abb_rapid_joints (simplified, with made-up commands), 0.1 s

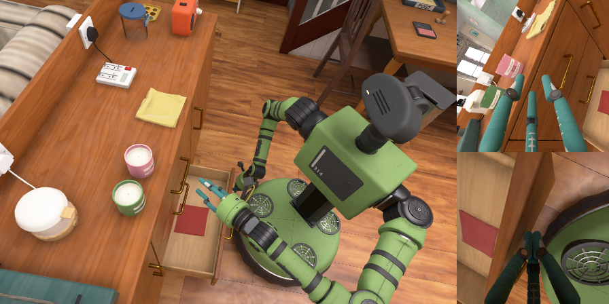R joints -32 39 -32 106 -8 -59 -48, 178 -291 91, 21 -20 -96, -97 -19 -17, 2. L joints 86 20 -89 100 98 -12 143, 472 -200 627, 13 -97 -21, -91 -4 -41, 34. Torso joints 455. Camera 713 75 1383, -41 -37 -83, -79 59 13
T_ROB_R: MoveAbsJ [-31.8,38.7,-32.1,105.7,-7.9,-58.8,-48.1], v10, fine, tool0;
T_ROB_R: g_MoveTo 1.9;
T_ROB_L: MoveAbsJ [85.6,20.0,-89.4,99.5,97.6,-12.4,143.0], v10, fine, tool0;
T_ROB_L: g_MoveTo 34.3;
Set_torso [455.4];

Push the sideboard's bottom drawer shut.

T_ROB_R: MoveAbsJ [-28.8,40.1,-30.5,102.6,-7.8,-56.8,-48.6], v200, fine, tool0;
T_ROB_R: g_MoveTo 0.0;
T_ROB_L: MoveAbsJ [85.5,19.8,-89.2,99.2,97.8,-12.6,142.7], v20, fine, tool0;
